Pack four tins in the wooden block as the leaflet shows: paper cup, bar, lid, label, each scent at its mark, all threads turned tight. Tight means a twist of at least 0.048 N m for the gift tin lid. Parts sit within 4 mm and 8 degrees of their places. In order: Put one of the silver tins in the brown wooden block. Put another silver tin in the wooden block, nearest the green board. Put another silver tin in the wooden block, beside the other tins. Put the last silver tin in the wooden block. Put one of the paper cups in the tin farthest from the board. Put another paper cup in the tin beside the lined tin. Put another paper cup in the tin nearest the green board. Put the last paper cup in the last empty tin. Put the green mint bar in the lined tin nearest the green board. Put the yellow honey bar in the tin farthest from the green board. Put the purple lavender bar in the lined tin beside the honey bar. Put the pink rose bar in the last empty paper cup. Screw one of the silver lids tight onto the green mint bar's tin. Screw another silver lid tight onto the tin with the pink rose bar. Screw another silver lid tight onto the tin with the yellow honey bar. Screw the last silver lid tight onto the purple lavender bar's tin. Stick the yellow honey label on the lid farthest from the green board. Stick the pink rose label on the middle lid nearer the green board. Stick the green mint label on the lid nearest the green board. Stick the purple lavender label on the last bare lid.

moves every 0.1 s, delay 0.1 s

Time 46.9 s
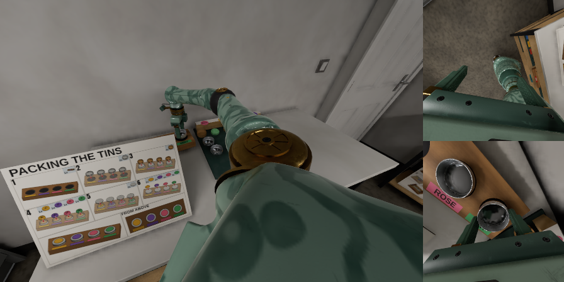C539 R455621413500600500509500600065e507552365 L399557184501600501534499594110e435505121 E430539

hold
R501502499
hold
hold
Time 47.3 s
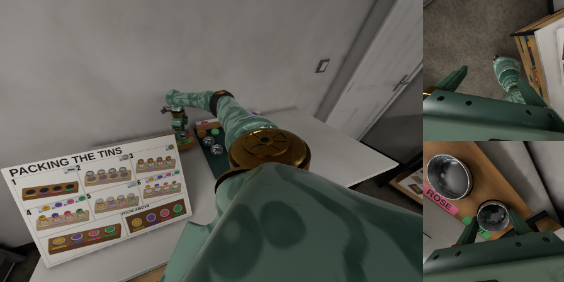C539 R455624413500600500509500600065e507553364 L399557184501600501534499594110e435505121 E430539

hold
hold
R500500500500500500511
hold
hold
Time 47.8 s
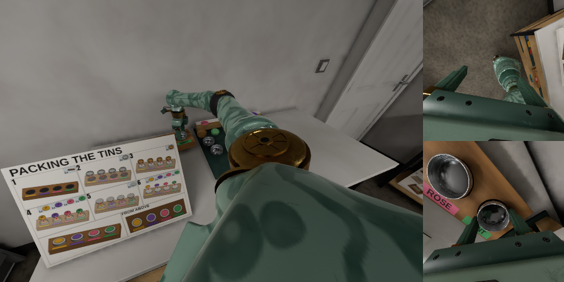C539 R455624413500600500509500600066e507554365 L399557184501600501534499594110e435505121 E430539

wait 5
R500499500
hold
hold
hold
R503482498500501500500
R509467496
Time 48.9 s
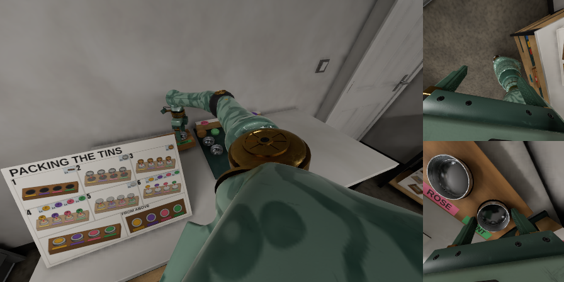C539 R455624413500600500509500600076e507554364 L399557184501600501534499594110e435505121 E430539

R529465490500503500500
R550474483500505500500
R564485480499506500500
R567494480499505499503
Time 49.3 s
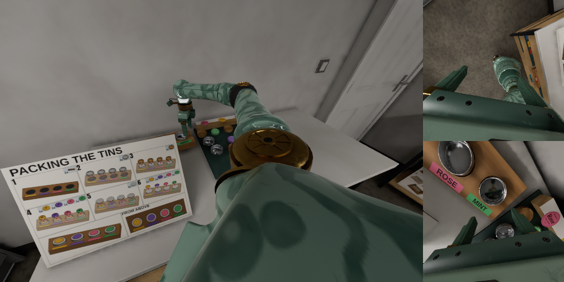C539 R469611408499600501514499599076e524548366 L399557184501600501534499594110e435505121 E430539

R568501484499505499500
R569504490499505499500e558492479
R571506498499506500500e549494478
R571509505499506500500e540497479
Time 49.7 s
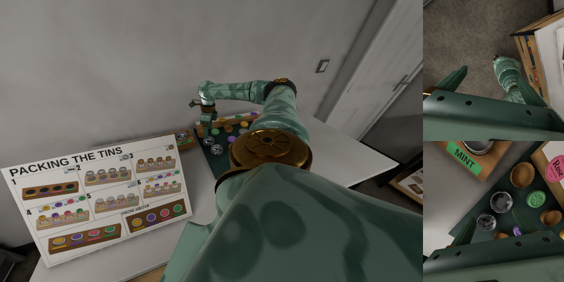C539 R497612402500600501521499598079e550543359 L399557184501600501534499594110e435505121 E430539

R570510512499505499500e531496481
R568512516499505499500e524501484
R565512520500505500500
R563512522500505500500
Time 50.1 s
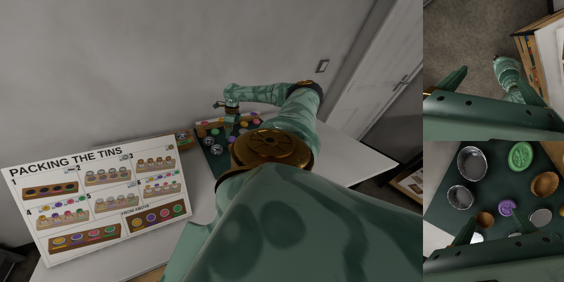C539 R525616408500600500529500596079e564542352 L399557184501600501534499594110e435505121 E430539

R552510520500505500500
R539508516501504499500
R521504509501502499500
R507501503
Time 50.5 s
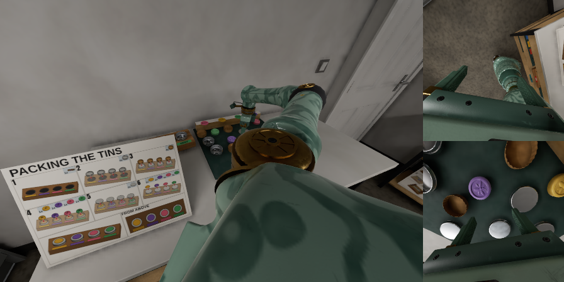C539 R544621415500600500534500594079e566544350 L399557184501600501534499594110e435505121 E430539

hold
hold
hold
hold
hold
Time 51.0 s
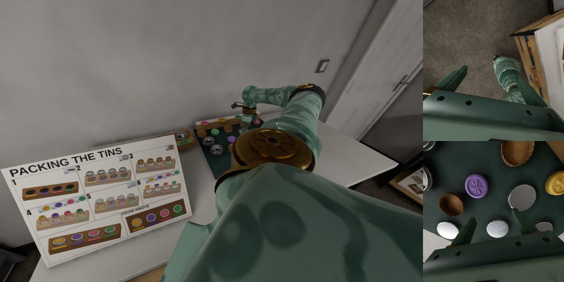C539 R545621416500600500534500594079e566544350 L399557184501600501534499594110e435505121 E430539

hold
B502501502
B507505505
B514511509
B520516514
B526519518
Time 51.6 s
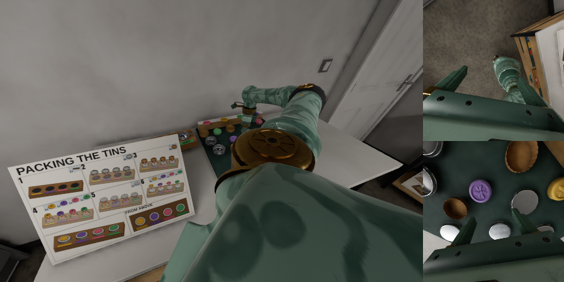C539 R544621416500600500534500594079e565544350 L399557184500600501534499594110e434505120 E430539

R499499500 B530522520
B531524521
B529523520
B527521519
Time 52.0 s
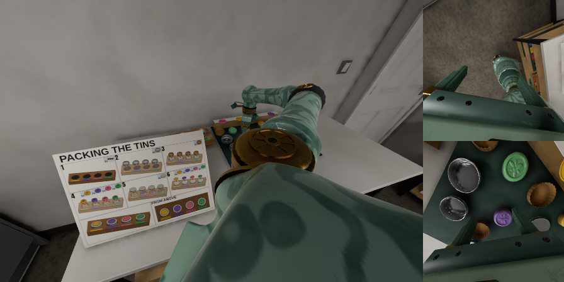C539 R545621416500600500534500594079e566544350 L399557184501600501534499594110e435505121 E430539

B523517515
B516512511
B509507506
hold
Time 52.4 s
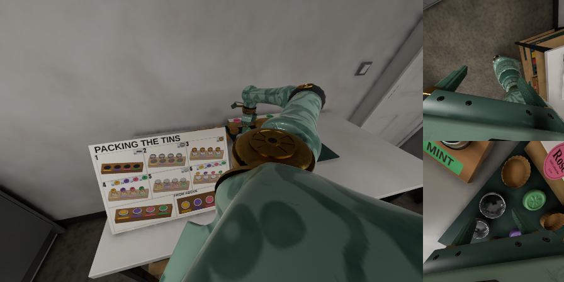C539 R545620416501600500534500594079e566544350 L399558184501600501534499594110e435505121 E430539

hold
hold
hold
hold
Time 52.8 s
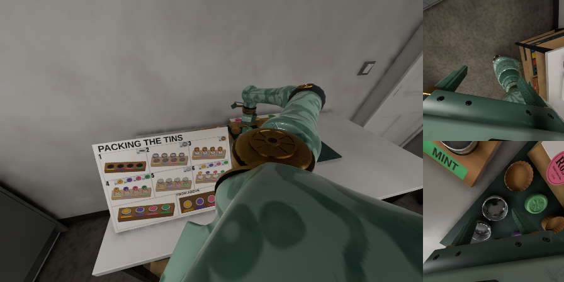C539 R545621416500600500534500594079e565544350 L399557184501600501534499594110e434505121 E430539

hold
hold
hold
hold
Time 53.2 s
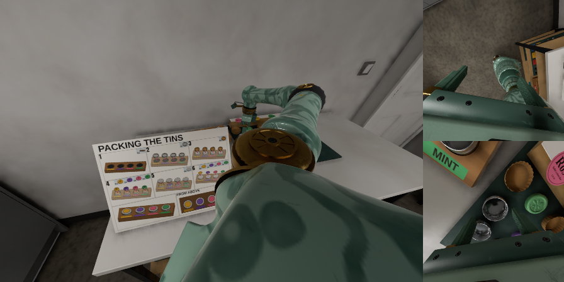C539 R545621416500600500534500594079e565544350 L399557184501600501534499594110e435505121 E430539

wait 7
R501500499
hold
hold
hold
hold
hold
hold
R501510502
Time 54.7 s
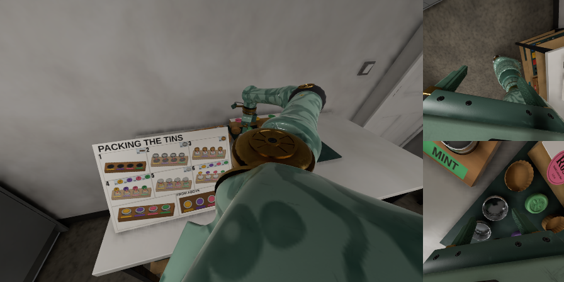C539 R545621416500600500534500594079e566544350 L399557184501600501534499594110e435505121 E430539

R501520503
R501523503
R501519502
R501512500
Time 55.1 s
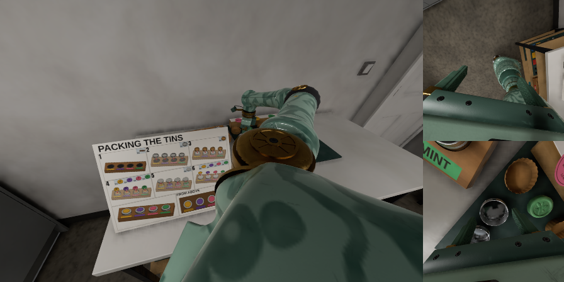C539 R545627416500600500534500594079e563546352 L399557184501600501534499594110e435505121 E430539

R500507499
hold
hold
hold
